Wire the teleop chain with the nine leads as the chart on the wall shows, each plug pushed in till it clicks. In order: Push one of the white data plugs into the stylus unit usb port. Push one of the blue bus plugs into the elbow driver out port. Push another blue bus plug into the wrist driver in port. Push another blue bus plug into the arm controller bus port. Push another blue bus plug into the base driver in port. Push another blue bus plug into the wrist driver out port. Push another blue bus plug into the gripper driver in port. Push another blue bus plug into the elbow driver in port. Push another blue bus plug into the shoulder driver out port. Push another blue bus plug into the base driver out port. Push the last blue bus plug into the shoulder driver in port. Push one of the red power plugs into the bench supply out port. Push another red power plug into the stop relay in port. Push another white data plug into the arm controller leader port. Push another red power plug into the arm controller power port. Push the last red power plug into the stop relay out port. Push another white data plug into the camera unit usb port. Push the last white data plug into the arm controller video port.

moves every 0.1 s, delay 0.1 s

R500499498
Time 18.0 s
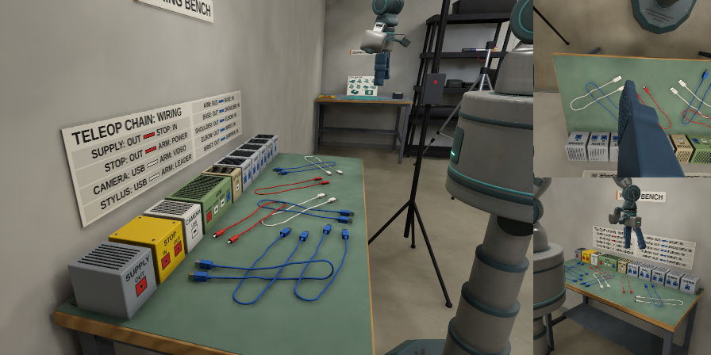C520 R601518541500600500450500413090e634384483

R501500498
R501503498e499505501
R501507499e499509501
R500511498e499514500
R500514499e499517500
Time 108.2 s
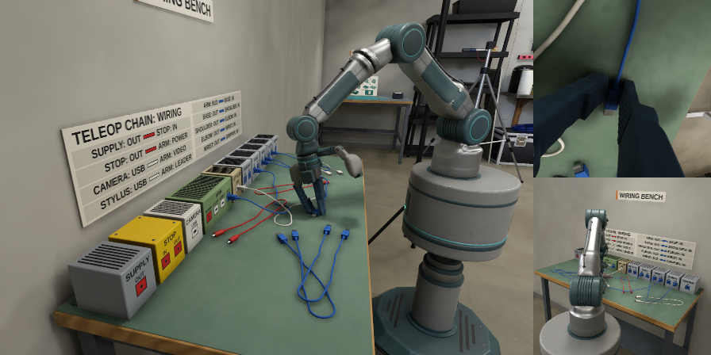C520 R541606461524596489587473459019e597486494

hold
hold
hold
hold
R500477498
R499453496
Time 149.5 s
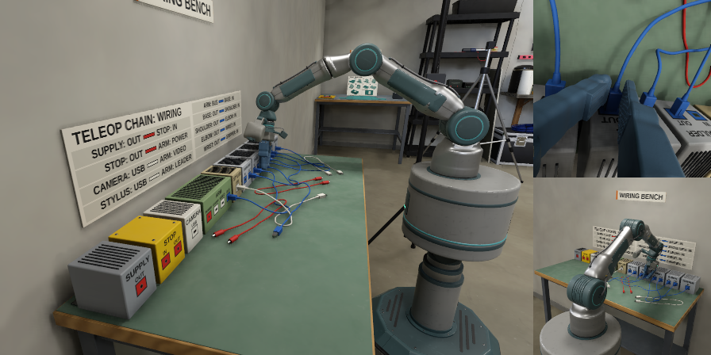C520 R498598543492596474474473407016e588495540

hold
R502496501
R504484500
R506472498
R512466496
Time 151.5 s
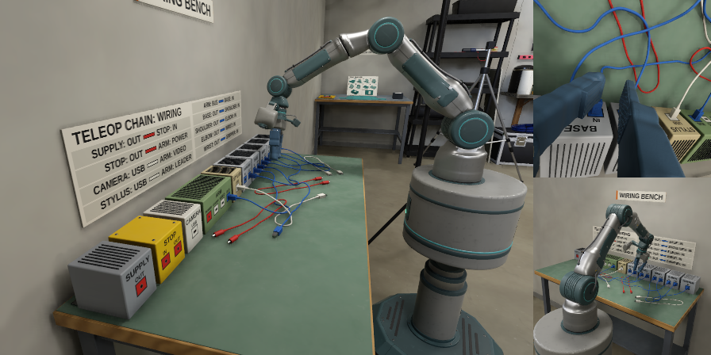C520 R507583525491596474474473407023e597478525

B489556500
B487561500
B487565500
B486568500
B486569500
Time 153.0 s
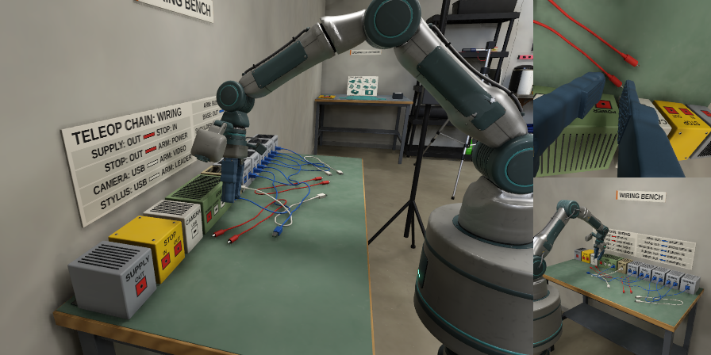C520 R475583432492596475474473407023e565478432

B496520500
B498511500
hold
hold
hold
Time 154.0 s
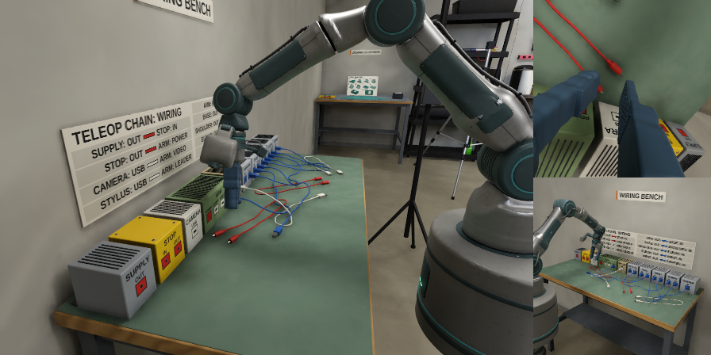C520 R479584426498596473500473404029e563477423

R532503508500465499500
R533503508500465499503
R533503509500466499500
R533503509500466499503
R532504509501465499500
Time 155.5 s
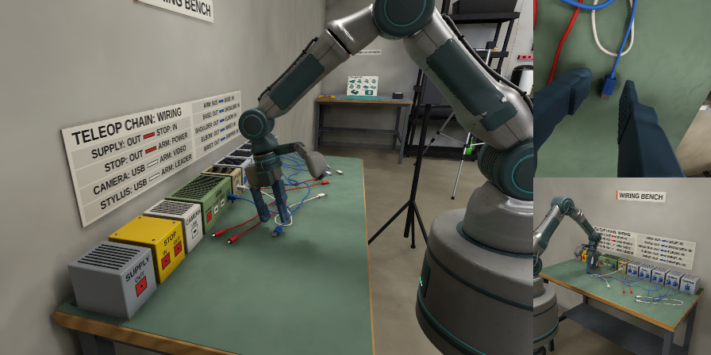C520 R510598434525596489588473461038e566474423

R502513499
R502508500
R501506500500500501496
R500504501
R500503501
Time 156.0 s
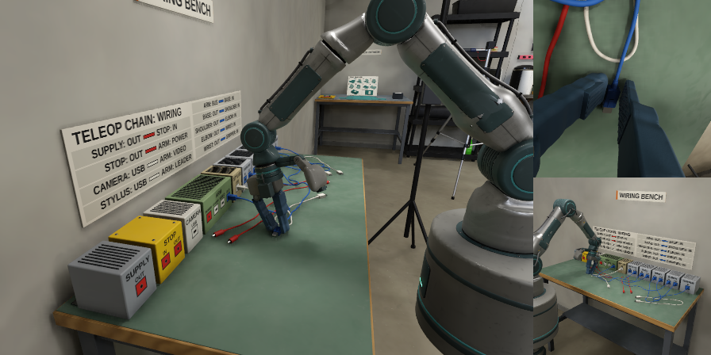C520 R511605434524596488586473457020e563477424

R500502501
R500502500
hold
R501501500500500500481
hold
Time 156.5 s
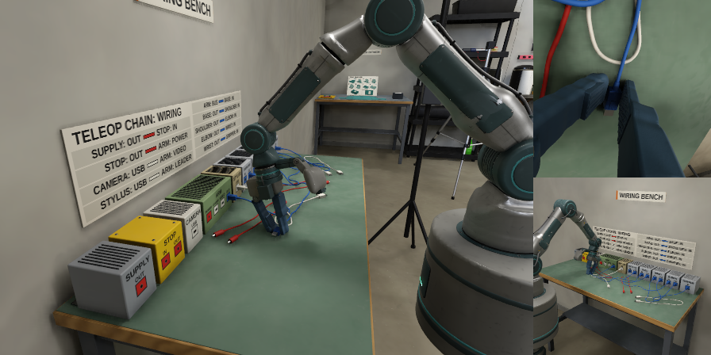C520 R510606434524596488586473457019e563478424

hold
hold
hold
hold
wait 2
R500477496
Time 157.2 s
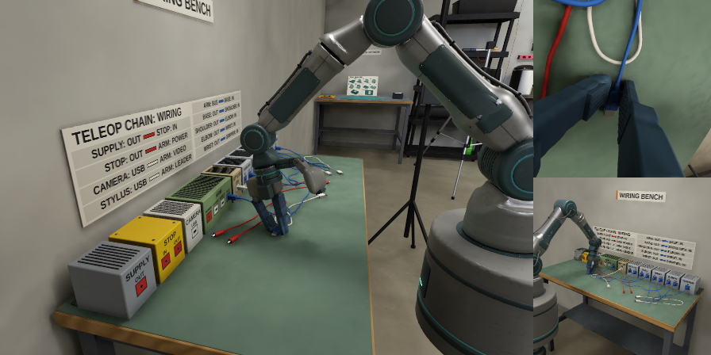C520 R510606434524596488586473457016e563478425

R499453493
R498440492
R498442494
R497442499499503499500
R497444508499508499500
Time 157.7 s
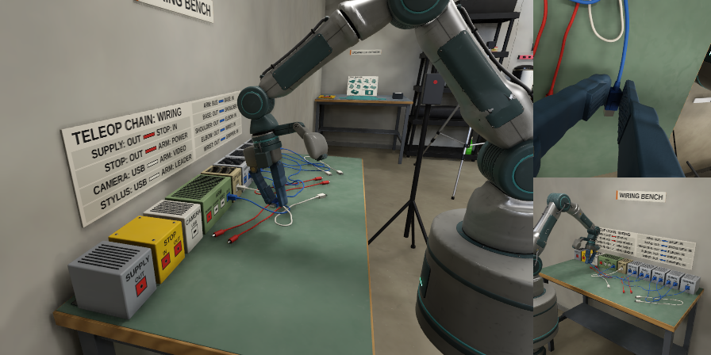C520 R509581431524596489586474457016e572469421

R497456528499519500500
R496472547499529500500
R496491560499534500500
R496505564500535500500
R497514564501535501500
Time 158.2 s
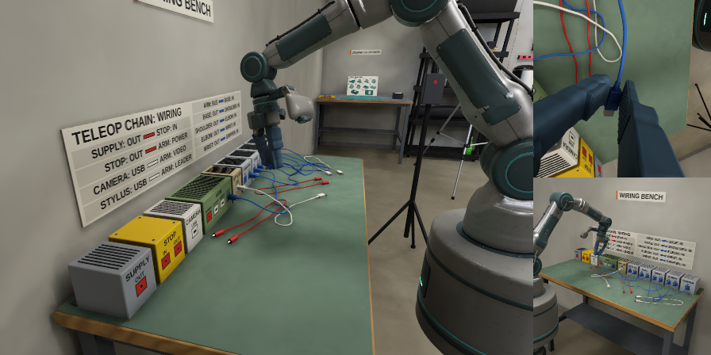C520 R506566452516596478558472424016e577467429

R497520562501535501500
R497527560501534501500
R496532558501533501500
R496534555501532501500
R494534551501529501500
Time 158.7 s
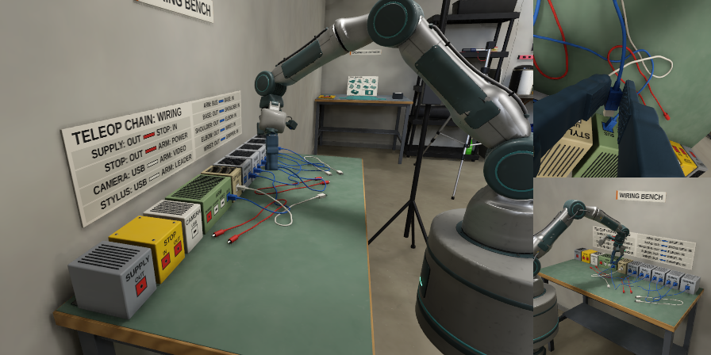C520 R504582487498596472496472404016e574479452

R488533540502522501500
R481530528502514501500
R477524517502507501500
R479519510
R487510503
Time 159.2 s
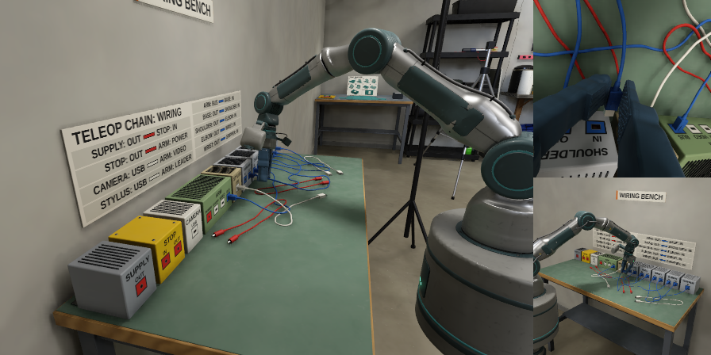C520 R496595501492596475474473407016e569492461

R496503500
hold
R501499499500500500500
hold
R500499499
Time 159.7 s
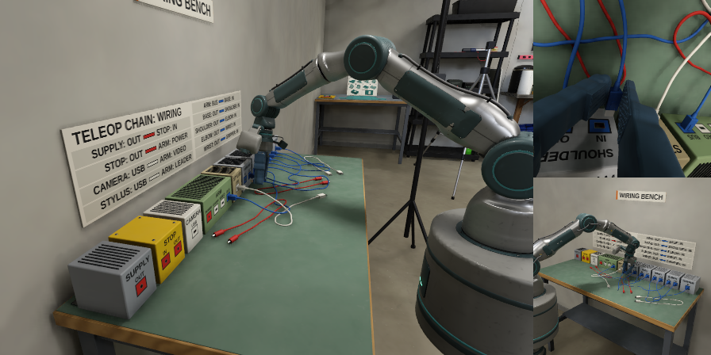C520 R494597502491596475474474407016e567496462

R499499500
R497499502
R496499503
R496499503
R496498503
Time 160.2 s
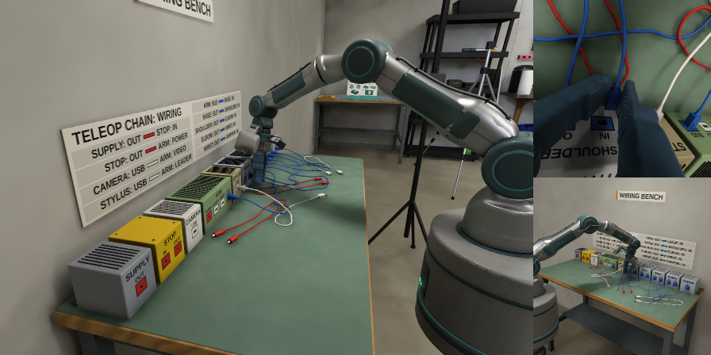C520 R492598504491596475474474407016e566498463

R497499502
R497499502
R496499502
R495498501
R495498500
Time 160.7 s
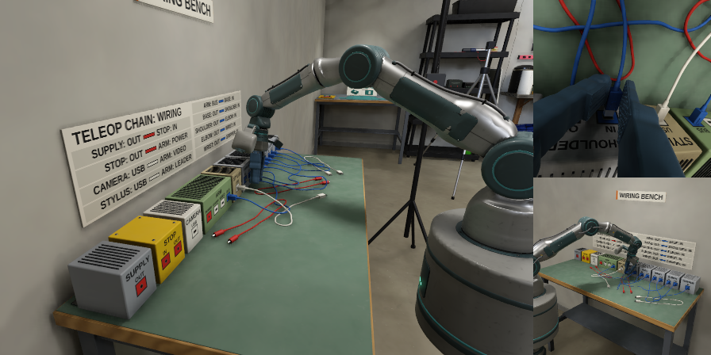C520 R489598505491596475474474407016e564501464

R495499500
R494499501
R494499501
R494499501500500500500
R493499501
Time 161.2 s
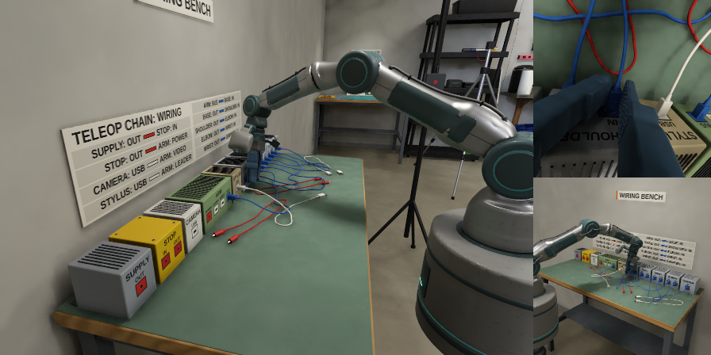C520 R487598506492596475474473407015e563505465

R493499501
R495499501
hold
hold
R498499500
R500499499500500501514
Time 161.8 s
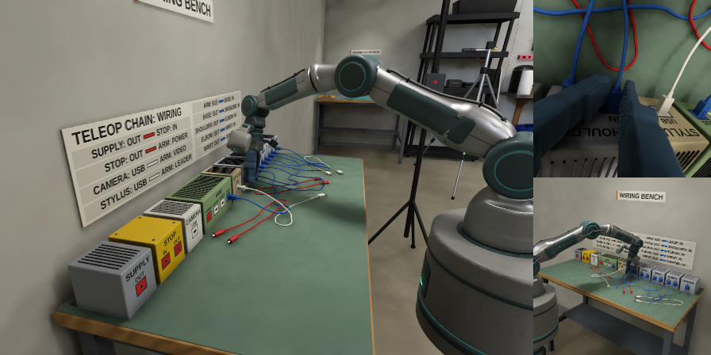C520 R486598506492596474474473407015e562506465

R500499499500500501507
hold
hold
R502495499
R504480497
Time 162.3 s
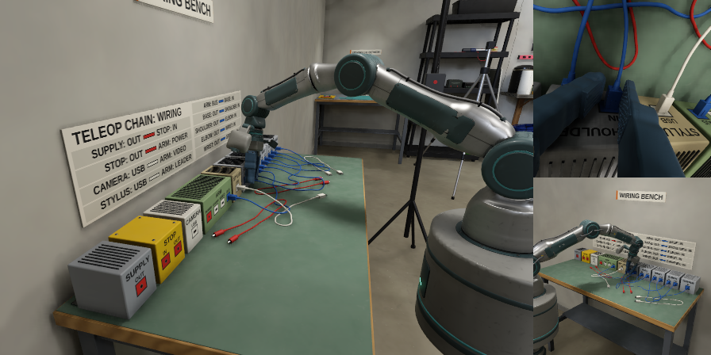C520 R486598506491596474474473407022e562506465

R506464492501498500500
R505463475502490499500
R503472456502482499503
R500486442503476499500
R499494436504473499505
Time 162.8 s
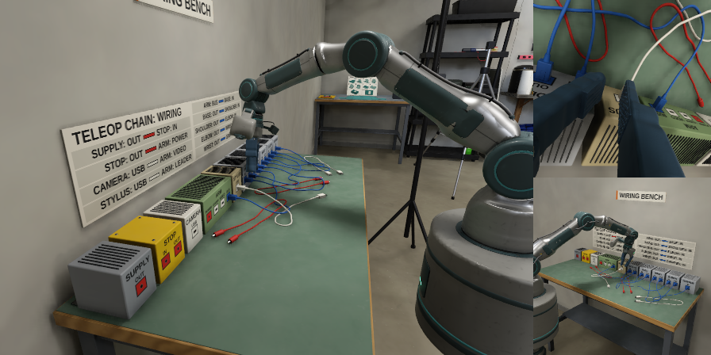C520 R487583490498597477496477403025e564491454

R499498434504472500500
R499499434504471500500
R499499435504471501500
R498499434503472501504
R499498435503472501500
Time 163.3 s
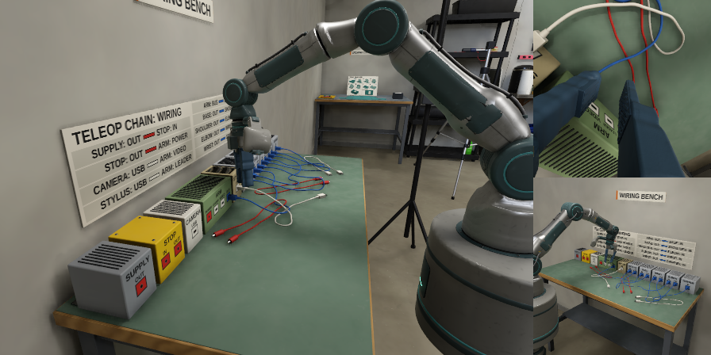C520 R485583454507599486547485413031e563480433

R499500436503472502500
R498505440502474502500
R499513448502477502500
R499525466501485502500
R500531483500493501500
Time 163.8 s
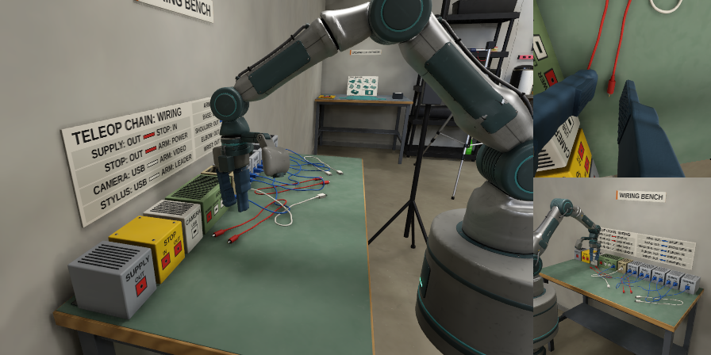C520 R484588427508600495580491440031e562477418

R501521495499498500500
R501506499
hold
hold
R502510499499499500500
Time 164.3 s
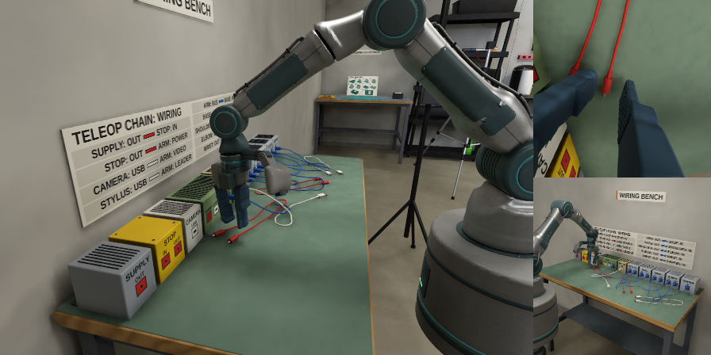C520 R484595424508600495582491443031e559479417

R503521498499498499500
R502522499
R502515499500499500500
R502509500
R501506500499500499489
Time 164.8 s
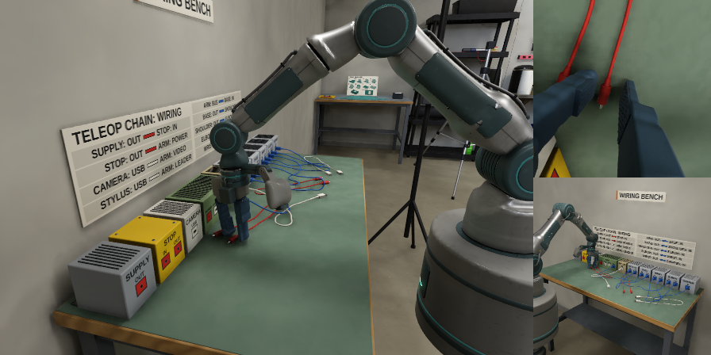C520 R484605423509599494583490445031e556484417

R501502500496500494500
R502499500493500490486
R502499501493500490500
R502499500494500492497
R501499500495500491500
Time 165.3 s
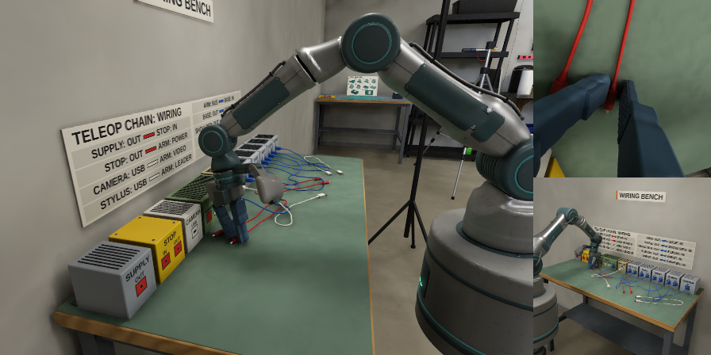C520 R484605423523596485580473447014e550492420

R501499500494500490500
R500502501
R500503502498500498500
R500503501499500499487
hold
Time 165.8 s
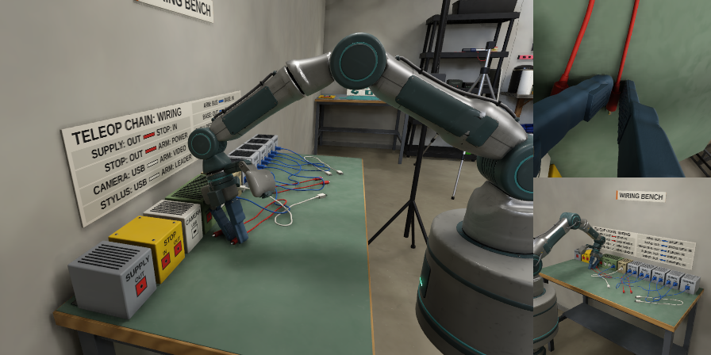C520 R484606423530593480578464449010e546498422

hold
hold
hold
hold
R499486484
R498470466
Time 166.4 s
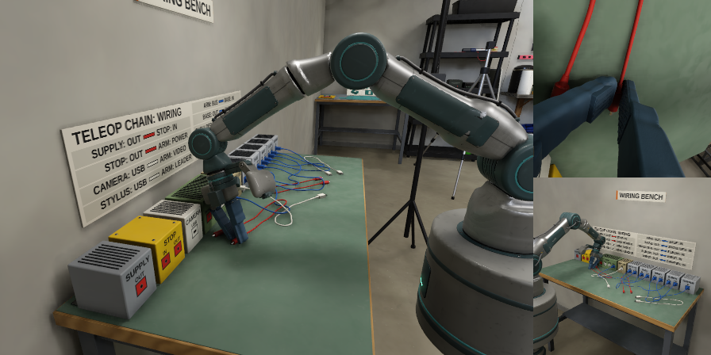C520 R484606423530593479578464449009e546498422

R500460455500501499500
R505461453500503501500
R511467451500507501500
R518475448501512502500
R526485446502517502500
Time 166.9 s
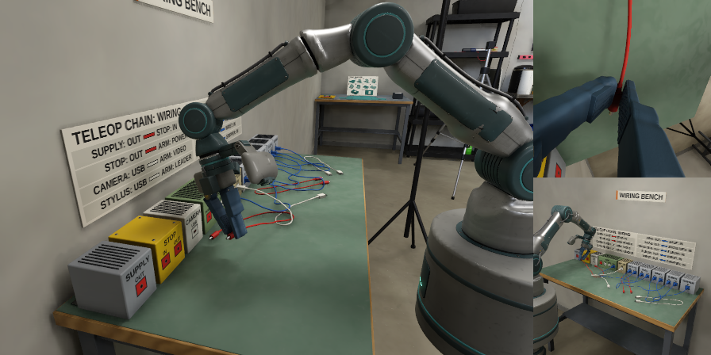C520 R486587395528594478572465440009e555484408

R533493445502521503500
R533499445502526504500
R527502446503530504500
R504504453505535503500
R478504463506537502500
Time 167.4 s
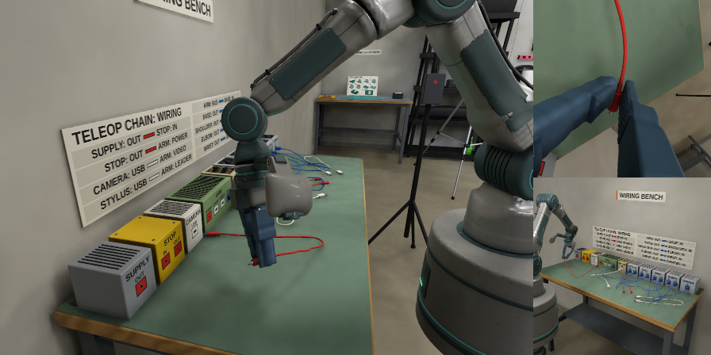C520 R499586369512596475541473413009e568471398

R454504479505534502500
R440504492505530502500
R435504499504526502500
R438506502504523502500
R448510504503516501500
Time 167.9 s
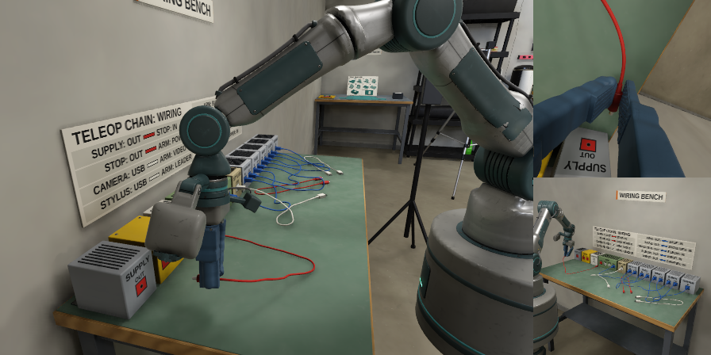C520 R471589361498598483486483402009e558481390

R458514506502510501500
R467516508501505502500
R475515508
R486509506
hold
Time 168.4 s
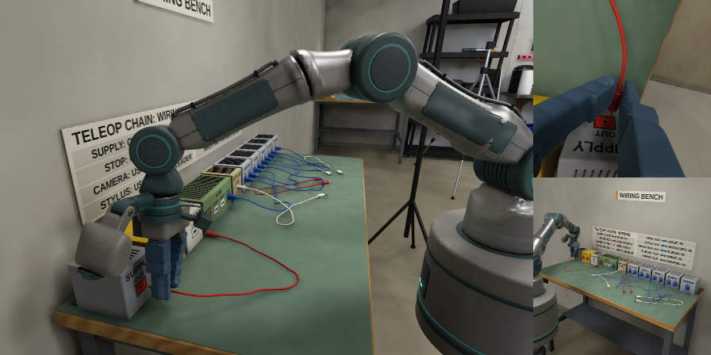C520 R452598364496599486473485405009e544502390

hold
hold
hold
R500499501
R499499502
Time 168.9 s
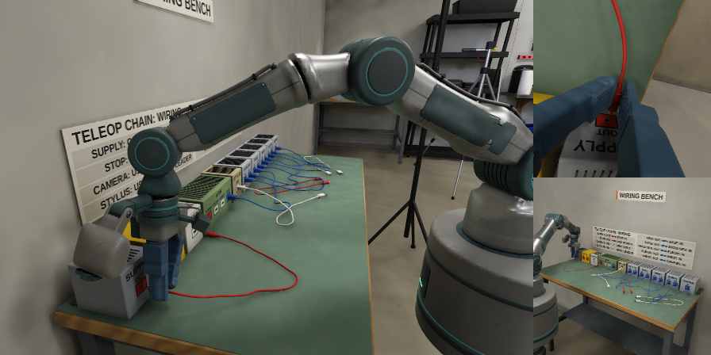C520 R452598364495599486473485405009e544502390

R497499503
R496499503
R496499503
R497499502
R497498502
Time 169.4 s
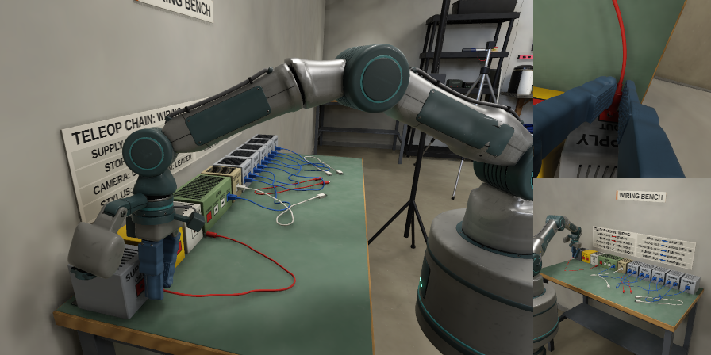C520 R449598365495599486473485405009e542505391

R495498502
R494498502
R494498502
R493498502
R494498502500500501500
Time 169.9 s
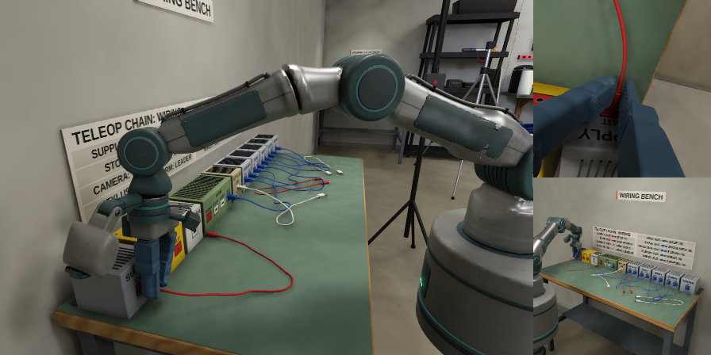C520 R447598366496599486473485405009e540509391

hold
hold
R499498501
R501498500500500501515
R501498500500500501507
hold
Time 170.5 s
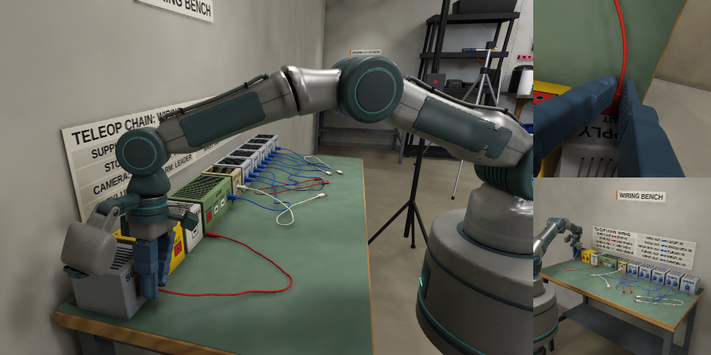C520 R447598366496599486473485405009e541509391

hold
R502495501
R505480500
R508463503499500500503
R512461519498501501500
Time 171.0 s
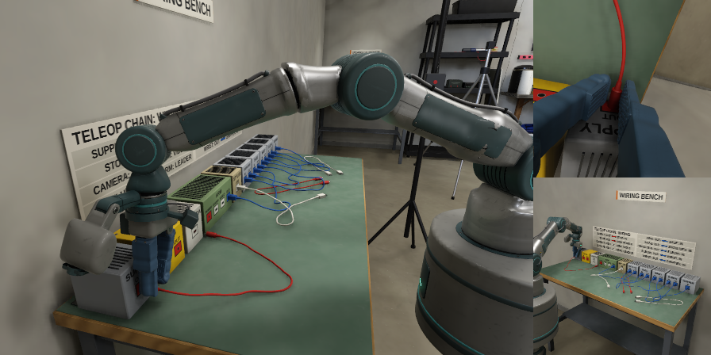C520 R447593366495599486473485405016e543504391

R515471538496502501507
R517485552494502501500
R517494560494502501505
R517498563494502501500
R517498563494503501504
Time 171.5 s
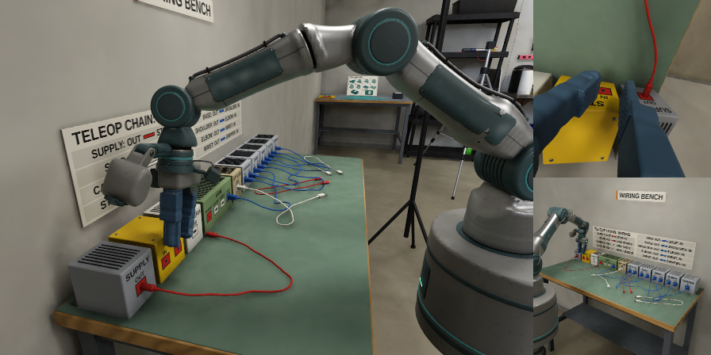C520 R455583390492597477470476408029e552488408

R517498563494503502500
R517499562494503502503
R516506557494502501500
R514515549495502501500
R509527532
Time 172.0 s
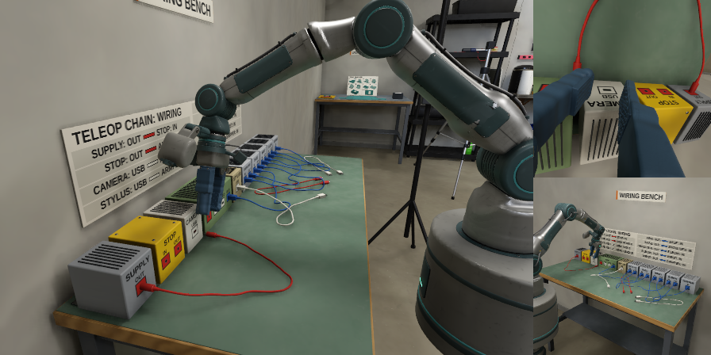C520 R463584419488594467467465412036e557484423

R505531515
R502521504500500500500
R502506501
hold
hold
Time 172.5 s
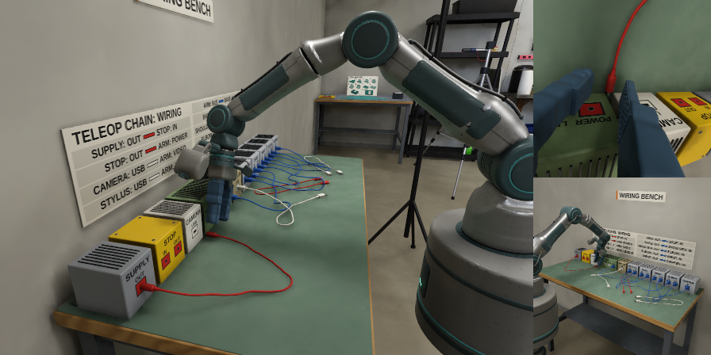C520 R466595428487593464466462414036e555488429

R500509496500497500484
R499519493500495500500
R500520494
R501512498
R502507500
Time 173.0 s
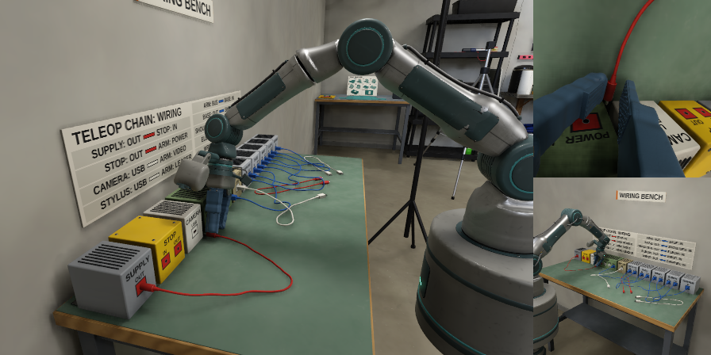C520 R465602426489593464470462412020e552492429

R501505501500500501494
R501504502
R502503503
R502504503
R502504502
